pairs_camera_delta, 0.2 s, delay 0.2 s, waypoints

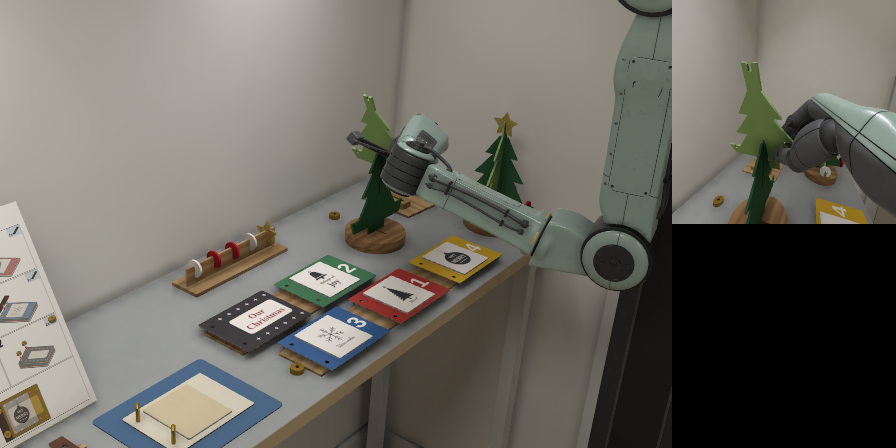R 114 -124 1804, -24 28 93, 59 -72 37, 0, tips 20 45 148, 31 63 149, 8 62 150, -13 52 67. Camera 862, 5 -90 -44

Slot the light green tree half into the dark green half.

position x=+3 y=+3 z=+3 rotation rx=+0.1 ry=+0.0 rz=-1.1 thumb thumb_x=+3 thumb_y=+24 thumb_z=-10 index index_x=-4 index_y=-12 index_z=-5 middle middle_x=-1 middle_y=-12 middle_z=-6 ring ring_x=+0 ring_y=-1 ring_z=+0
